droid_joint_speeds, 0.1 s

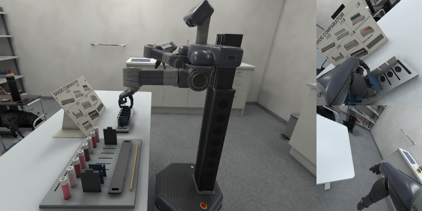R joints 40 103 84 86 -65 -93 -84, 222 -672 265, 0 0 -100, 77 -64 0, 96, tips 15 -12 123, 21 106 124, 4 106 125, -13 107 122, -28 104 102. L joints -7 87 -103 83 51 -80 98, 473 -115 94, 0 1 -100, -100 0 0, 39, tips 15 -10 124, 15 -83 126, 6 -45 63, -10 -43 56, -22 -42 51. Torso joints 510. Base. Camera 288 955 550, -3 -92 -38, -100 2 4

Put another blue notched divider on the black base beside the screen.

[0.00, 0.00, 0.00, 0.00, 0.00, 0.00, 0.00, 0.00, 0.000, 0.000, 0.000, 0.000, 0.000, 0.000, 0.000, 0.000, 0.000, 0.000, 0.000, 0.000, 0.000, 0.000, 0.000, -0.01, -0.03, -0.02, -0.01, -0.03, 0.02, 0.01, 0.75, 0.000, 0.000, 0.000, 0.000, 0.000, 0.000, 0.000, 0.000, 0.000, 0.000, 0.000, 0.000, 0.000, 0.000, 0.000, 0.000, 0.000, 0.000, 0.00]
